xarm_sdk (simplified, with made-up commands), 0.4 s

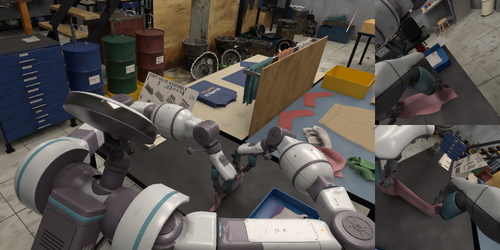R 688 -245 123, 1 0 -100, 18 98 0, 7, tips 21 59 149, 31 73 156, 6 99 154. L 512 -210 122, -1 0 -100, 17 98 0, 0, tips 21 -45 155, 30 -62 155, 6 -60 154. Base. Camera -274 -463 941, 74 40 -53, 50 -86 5
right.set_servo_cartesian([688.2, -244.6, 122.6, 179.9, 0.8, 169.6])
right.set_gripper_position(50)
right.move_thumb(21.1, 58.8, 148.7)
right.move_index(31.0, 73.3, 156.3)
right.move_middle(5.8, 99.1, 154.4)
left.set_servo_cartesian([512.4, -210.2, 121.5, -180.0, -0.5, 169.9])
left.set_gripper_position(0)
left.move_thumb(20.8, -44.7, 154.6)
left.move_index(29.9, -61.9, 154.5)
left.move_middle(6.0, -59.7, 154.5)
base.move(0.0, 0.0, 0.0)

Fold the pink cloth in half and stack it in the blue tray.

right.set_servo_cartesian([677.6, -304.1, 117.1, 180.1, 0.7, 169.5])
right.set_gripper_position(0)
right.move_thumb(24.2, 66.4, 145.5)
right.move_index(30.3, 65.1, 153.9)
right.move_middle(5.8, 99.3, 154.4)
left.set_servo_cartesian([501.5, -269.6, 116.6, -179.7, -0.3, 170.0])
left.move_thumb(22.5, -62.8, 149.3)
left.move_index(29.2, -53.1, 150.6)
left.move_middle(6.8, -55.3, 151.9)
base.move(0.0, -0.1, 0.0)
